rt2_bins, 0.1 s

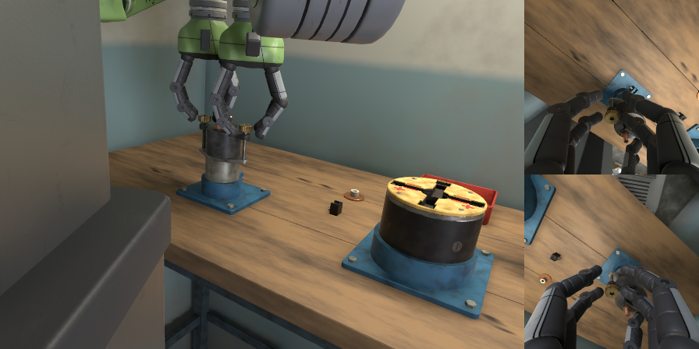R 420 -108 137, 0 0 -100, -16 99 0, 25, tips 18 -21 147, 18 21 147, -18 21 147, -18 -20 146. L 498 -26 137, 0 0 -100, 16 -99 0, 25, tips 18 21 147, 18 -20 147, -18 -21 147, -18 21 147. Camera -175 -173 274, 94 6 -34, 9 -99 7

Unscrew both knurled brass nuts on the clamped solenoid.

0 128 128 128 128 128 128 204 128 128 128 128 128 128 128 128 128 128 128 128 128 128 128 128 128 128 204 128 128 128 128 128 128 128 128 128 128 128 128
